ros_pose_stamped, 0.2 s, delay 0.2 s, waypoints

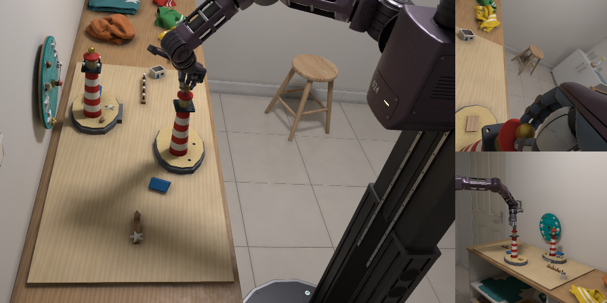R 493 -354 280, 0 0 -100, -63 -78 0, 15, tips 12 24 105, 20 52 105, 5 53 105, -8 36 47, -18 35 43. Base. Camera 668 784 1032, -22 -74 -64, -98 14 17
pose: {position: {x: 0.4930, y: -0.3545, z: 0.2802}, orientation: {x: 0.943, y: -0.332, z: -0.001, w: 0.002}}
gripper: {position: 0.0154}
thumb: {thumb_x: 0.0125, thumb_y: 0.0243, thumb_z: 0.1046}
index: {index_x: 0.0203, index_y: 0.0517, index_z: 0.1050}
middle: {middle_x: 0.0049, middle_y: 0.0527, middle_z: 0.1051}
ring: {ring_x: -0.0085, ring_y: 0.0359, ring_z: 0.0470}
little: {little_x: -0.0182, little_y: 0.0352, little_z: 0.0429}
base: {forward: 0.0000, left: 0.0000, turn_left: 0.000}

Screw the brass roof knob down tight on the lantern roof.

pose: {position: {x: 0.4921, y: -0.3538, z: 0.2804}, orientation: {x: 0.944, y: -0.330, z: -0.003, w: 0.001}}
gripper: {position: 0.0219}
thumb: {thumb_x: 0.0132, thumb_y: 0.0218, thumb_z: 0.1045}
index: {index_x: 0.0203, index_y: 0.0563, index_z: 0.1050}
middle: {middle_x: 0.0049, middle_y: 0.0573, middle_z: 0.1051}
ring: {ring_x: -0.0086, ring_y: 0.0361, ring_z: 0.0466}
little: {little_x: -0.0179, little_y: 0.0352, little_z: 0.0430}
base: {forward: 0.0000, left: 0.0003, turn_left: 0.001}
